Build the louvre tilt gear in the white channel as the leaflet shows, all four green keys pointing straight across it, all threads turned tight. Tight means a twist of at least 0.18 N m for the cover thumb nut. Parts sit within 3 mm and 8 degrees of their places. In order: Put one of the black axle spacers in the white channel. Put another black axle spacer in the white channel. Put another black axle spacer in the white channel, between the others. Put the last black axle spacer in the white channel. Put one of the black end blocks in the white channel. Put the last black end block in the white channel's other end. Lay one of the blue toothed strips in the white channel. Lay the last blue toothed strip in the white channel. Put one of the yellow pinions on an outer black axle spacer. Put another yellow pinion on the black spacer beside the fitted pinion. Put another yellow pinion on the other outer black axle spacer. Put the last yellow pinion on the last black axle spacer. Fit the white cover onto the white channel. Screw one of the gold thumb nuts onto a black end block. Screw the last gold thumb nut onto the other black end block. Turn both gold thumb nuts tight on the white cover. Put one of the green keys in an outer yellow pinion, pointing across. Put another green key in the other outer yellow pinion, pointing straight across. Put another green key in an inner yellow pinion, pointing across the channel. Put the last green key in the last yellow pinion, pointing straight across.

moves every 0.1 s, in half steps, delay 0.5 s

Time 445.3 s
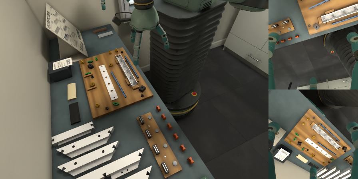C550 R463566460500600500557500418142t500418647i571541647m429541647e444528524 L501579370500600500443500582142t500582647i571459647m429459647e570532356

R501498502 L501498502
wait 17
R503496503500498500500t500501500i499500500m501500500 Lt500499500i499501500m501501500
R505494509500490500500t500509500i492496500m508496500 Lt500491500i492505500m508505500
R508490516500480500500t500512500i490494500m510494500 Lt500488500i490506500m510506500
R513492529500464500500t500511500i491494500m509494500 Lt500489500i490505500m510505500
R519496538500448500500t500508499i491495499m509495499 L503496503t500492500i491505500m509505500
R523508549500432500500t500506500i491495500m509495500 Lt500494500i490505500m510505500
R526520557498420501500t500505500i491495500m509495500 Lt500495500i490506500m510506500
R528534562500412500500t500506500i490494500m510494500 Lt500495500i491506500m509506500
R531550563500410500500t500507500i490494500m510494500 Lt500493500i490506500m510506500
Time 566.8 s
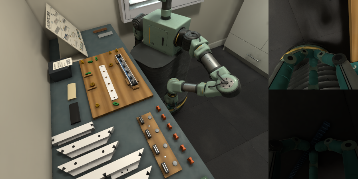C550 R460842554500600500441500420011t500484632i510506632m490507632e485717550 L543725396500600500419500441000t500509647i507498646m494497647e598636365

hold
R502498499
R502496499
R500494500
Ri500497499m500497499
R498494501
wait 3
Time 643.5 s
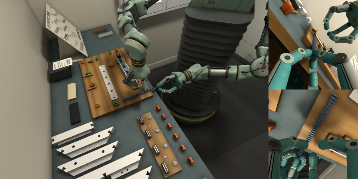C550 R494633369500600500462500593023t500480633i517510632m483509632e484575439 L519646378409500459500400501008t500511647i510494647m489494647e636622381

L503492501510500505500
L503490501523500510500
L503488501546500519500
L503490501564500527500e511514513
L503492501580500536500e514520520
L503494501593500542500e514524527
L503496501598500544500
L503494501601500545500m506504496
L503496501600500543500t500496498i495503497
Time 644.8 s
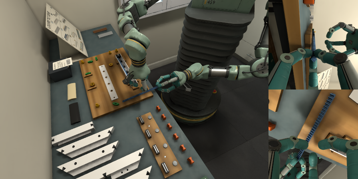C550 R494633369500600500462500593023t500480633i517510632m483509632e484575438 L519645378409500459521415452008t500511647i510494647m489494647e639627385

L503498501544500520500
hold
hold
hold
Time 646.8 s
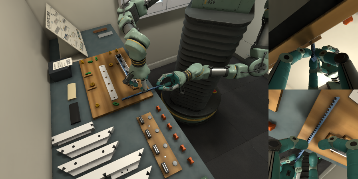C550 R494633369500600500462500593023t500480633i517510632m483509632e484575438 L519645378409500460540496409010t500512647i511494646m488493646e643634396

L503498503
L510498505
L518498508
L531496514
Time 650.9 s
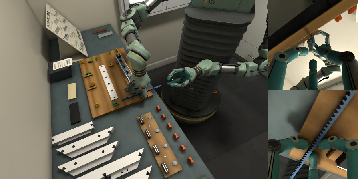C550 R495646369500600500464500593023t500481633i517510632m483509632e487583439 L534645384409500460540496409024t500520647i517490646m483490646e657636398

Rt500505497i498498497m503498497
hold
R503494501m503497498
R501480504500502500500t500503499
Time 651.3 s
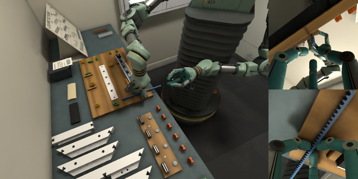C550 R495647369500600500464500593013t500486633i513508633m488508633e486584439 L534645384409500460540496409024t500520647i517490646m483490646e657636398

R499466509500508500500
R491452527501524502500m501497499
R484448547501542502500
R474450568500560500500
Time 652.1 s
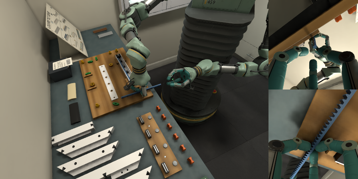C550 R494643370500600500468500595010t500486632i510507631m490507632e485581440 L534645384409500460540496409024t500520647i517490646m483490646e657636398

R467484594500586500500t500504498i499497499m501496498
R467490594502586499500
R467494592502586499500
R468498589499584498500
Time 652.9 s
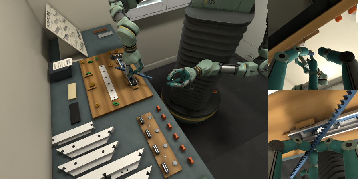C550 R484634396499600500549501587010t500486632i510507631m490507632e471571465 L534645384409500460540496409024t500520647i517490646m483490646e657636398

R491522531502530499500
R496516519t500503498i500497499
R499508509500508500500
hold
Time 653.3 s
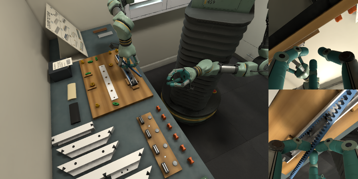C550 R478634410500600500582500558010t500486632i510507631m490507632e468569479 L534645384409500460540496409024t500520647i517490646m483490646e657636398

hold
hold
R498500501499502498500
R496502501500502494500
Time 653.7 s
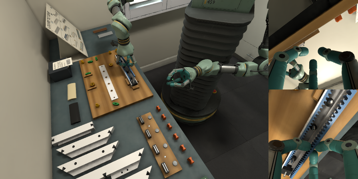C550 R476638416500600500592500540010t500486632i510507631m490507632e467569485 L534645384409500460540496409024t500520647i517490646m483490646e657636398

R496504501
R500502500
R502502499
R502504499
R503506501
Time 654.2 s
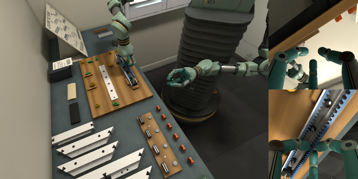C550 R476638416500600500592500539010t500486632i510506631m490507632e467569485 L534645384409500460540496409024t500520647i517490646m483490646e657636398

R503508501
hold
R503502501
hold
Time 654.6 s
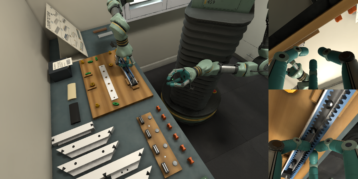C550 R475640416503600500593497538010t500486632i510506631m490507632e467569485 L534645384409500460540496409024t500520647i517490646m483490646e657636398

hold
hold
Rt500502499i500499500m500498499
Rt500500501i499500500m501500500
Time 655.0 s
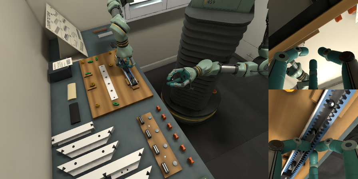C550 R475641416503600500593497538010t500486632i510506631m490507632e467570485 L534645384409500460540496409024t500520647i517490646m483490646e657636398

Rt500498500i501501500m499501500
Rt500497500i503501500m497501500
Rt500496499i504502500m496502500
Rt500496499i505502500m495502500
Rt500497500i504502501m496502501
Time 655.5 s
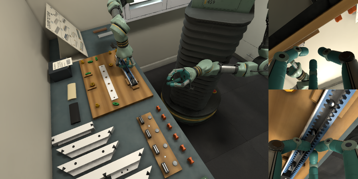C550 R475641416503600500593497538010t500486632i510506631m490507632e467570485 L534645384409500460540496409024t500520647i517490646m483490646e657636398

Rm497501501
Ri502501501m498501501
Ri502501501m498501501
R504498500498500505500i502501501m497501501
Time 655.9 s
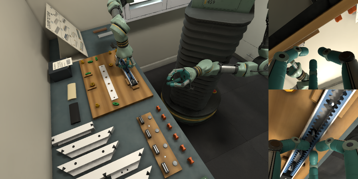C550 R475641416503600500593497538015t500483632i512508631m488508632e467570485 L534645384409500460540496409024t500520647i517490646m483490646e657636398

R508498503495498515500i503501501
R510502505493498522500
R511504507492498524500
R512504504493498520500i500500501
R512500504i499500500m501500500
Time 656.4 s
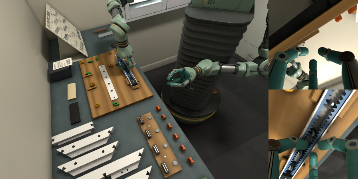C550 R475641416503600500593497538022t500480632i516509632m484510632e467570485 L534645384409500460540496409024t500520647i517490646m483490646e657636398

hold
hold
hold
R500494500
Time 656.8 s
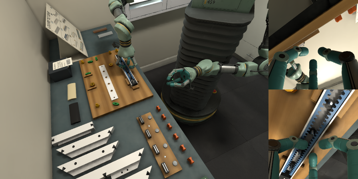C550 R476642417494600497592507539026t500480632i518510633m482510633e467571487 L534645384409500460540496409024t500520647i517490646m483490646e657636398

hold
R499492498t500501500
hold
hold
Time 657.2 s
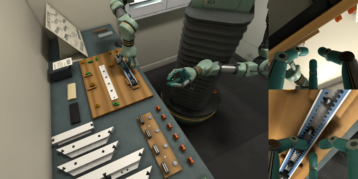C550 R477642417489599495591512539025t500480632i518510633m482510633e467571487 L534645384409500460540496409024t500520647i517490646m483490646e657636398

hold
Lm499500500
Lt500509503i508495503m492495503
Lt500529506i525486506m475485506
R503498501 Lt500547503i542476503m458475503
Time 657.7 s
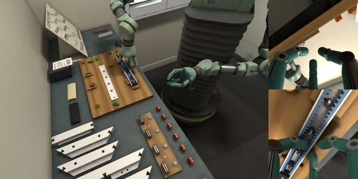C550 R476642417489599495591512539024t500480632i518510633m483510633e467571487 L534645384409500460540496409024t500520647i517490646m483490646e657636398

Lt500548497i545474497m455474497
Lt500535494i532481494m468482494
hold
hold
hold
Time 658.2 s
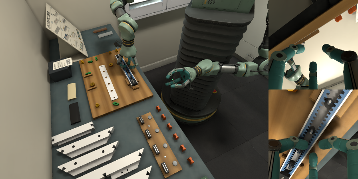C550 R476642417489599495591512539024t500480632i518510633m483510633e467571487 L534645384409500460540496409058t500538652i532482651m469482651e657636398

hold
R503480501 Lt500494500i497502500m503502500
R503462501 Lt500487500i490506500m510506500
R505436502 Lt500488500i490506500m510506500
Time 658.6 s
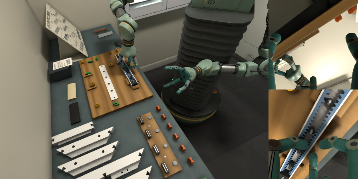C550 R476642417489599495591512539024t500480632i518510633m483510633e467571487 L534645384409500460540496409142t500581647i570460647m431460647e657636398

R508416503 Lt500491500i491506500m509506500
R517396506502498499500 Lt500494500i491506500m509505500
R526380512501494497500 Lt500495500i490506500m510505500
R539374517503490497500 Lt500495500i490505500m510505500
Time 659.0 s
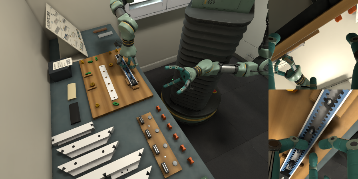C550 R476641417489599495591512539024t500480632i518510633m483510633e467571487 L534645384409500460540496409142t500581647i570459647m431460647e657636398

R553376521502488495500 Lt500494500i490505500m510506500
R568384528504484494500 Lt500493500i490505500m510506500
R581396533505482492500 Lt500492500i490506500m510506500
R591414538507478491500 Lt500492499i490506496m510506495
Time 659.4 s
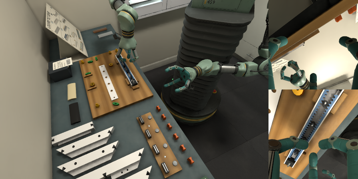C550 R478628417489599495591512539024t500480632i518510633m483510633e467566488 L534645384409500460540496409113t500566647i556468647m445468647e657636398

R597434540507478491500 Lt500491500i490506492m510506491
R591456538507478491500 Lt500491500i489506488m511506487
R581474533506482493500 Lt500489496i490506489m510506490
R563490525506486493500 Lt500488492i491506493m510506494
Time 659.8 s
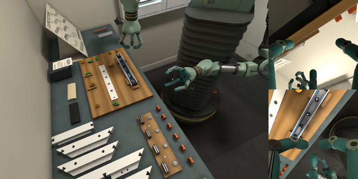C550 R486609420492600495588509546024t500480632i518510633m483510633e466557489 L534645384409500460540496409090t500558647i544474647m457475647e657636398

R548500518504490494500 Lt500488489i491505497m509506498
R530504512 Lt500488489i495503499m505503499
R515502507501496497500 Lt500490493i495502500m505503500
R508500503 Lt500493497i496502500m504502500
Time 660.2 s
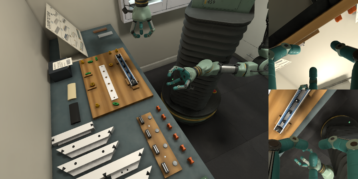C550 R499599426497600498583504555024t500480632i518510633m483510633e466550487 L534645384409500460540496409066t500549647i532481639m469482638e657636398

Lt500495499
Lt500495500
Lt500495500i499501500
Lt500497500i499501499m501501499
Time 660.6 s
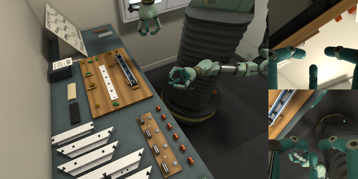C550 R508599429500600500580500561024t500480632i518510633m483510633e466549485 L534645384409500460540496409037t500531634i521488633m479488633e657636398

L502496499t500497500i500501500m500499500
L502496495503498501500t500499499i498501499m502501499
L503492490t500497499i495503498m504502498
L502490484504498500500t500499500i500500501m499500500e495490481
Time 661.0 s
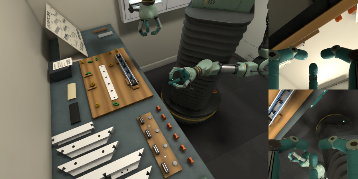C550 R508599430500600500579500561024t500480632i518510633m483510633e466549485 L534645384409500460540496409027t500524632i518489633m483490633e657636398

L500486478506498498500i501499501e495484470
L501484470507498497500e494480462
L501480463509496496500e494476457
L503478458509496496500e495472453
L503476456511496496500e493468449
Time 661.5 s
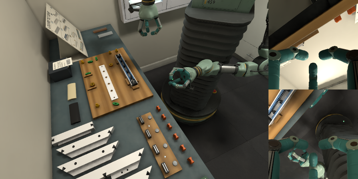C550 R508599430500600500579500561024t500480632i518510633m483510633e466549485 L534645384409500459541496409022t500520632i516491632m485491632e657636398

L503474452513496495500e494462445
L505472447514496492500e494456440
L507472444515494490500e495450436
L510470443517494487500e496444433
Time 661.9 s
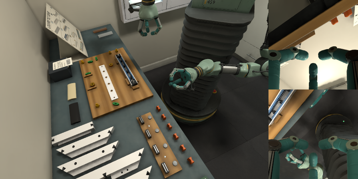C550 R508599430500600500579500561024t500480632i518510633m483510633e466549485 L534643379409503458542499409024t500520632i517490633m483490632e657633393

L513470444518494487500e498438432
L517468444520494484500e499432430
L518468446519494482500e500426432
L525468448519494478500e502420431
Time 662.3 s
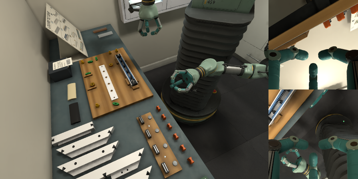C550 R508599430500600500579500561024t500480632i518510633m483510633e466549485 L534640373410507456544504410024t500520632i517490633m483490632e656628384

L528468451520496475500e502412433
L536468454520494473500e507408435
L543470460521494471500e509404439
L551470466520494469500e511400444
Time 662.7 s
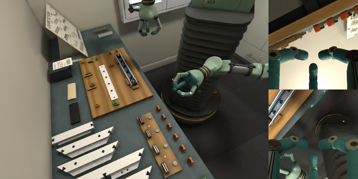C550 R508599429500600500579500561024t500480632i518510633m483510633e466549485 L536636363413519455548510413024t500520632i517490633m483490632e656619374

L558468472521496466500e514394447
L564466478521496464500e516392453
L571466484522496462500
L578466492521494460500
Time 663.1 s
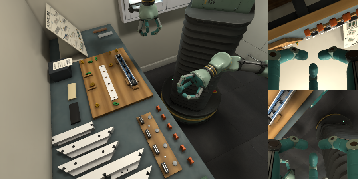C550 R508599430500600500579500561024t500480632i518510633m483510633e466549485 L540631354418534455552513415024t500520632i517490633m483490632e656606363

L585464498521494460500
L590462506521496460500
L595462513521496460500e526394484
L597460519521498460500
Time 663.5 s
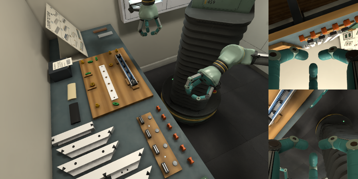C550 R508599430500600500579500561024t500480632i518510633m483510633e466549485 L548627349427553458556513418024t500520632i517490633m483490632e659590355

L599460524521498460500
L601458530522498462500
L599456535520498462500
L599456540521498464500
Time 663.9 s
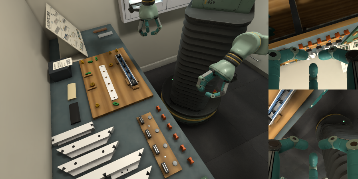C550 R508599430500600500579500561024t500480632i518510633m483510633e466549485 L560623348439570462561510421024t500520632i517490633m483490632e663574350

L595456543520498467500
L592458546520498469500
L587458548521500471500
L582460546520500473500
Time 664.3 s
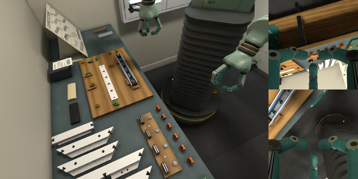C550 R508599430500600500579500561024t500480632i518510633m483510633e466549485 L575618351456585470563505423024t500520632i517490633m483490632e669558349

L575460546519500476500
L568462543517500478500
L561466541516502481500
L555470537513502482500
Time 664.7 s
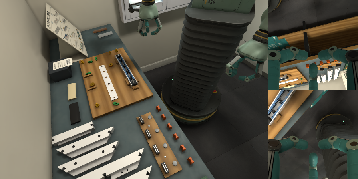C550 R508599429500600500579500561024t500480632i518510633m483510633e466549485 L593611358475595480565501424024t500520632i517490633m483490632e674545350

L547474533511502485500
L539478530510500488500
L531482525509500490500
L523486517506500493500
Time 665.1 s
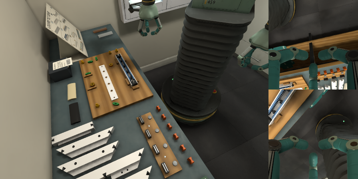C550 R508599429500600500579500561024t500480632i518510633m483510633e466549485 L606605366488599490565500424024t500520632i517490633m483490632e680537353

L515490511
hold
hold
hold
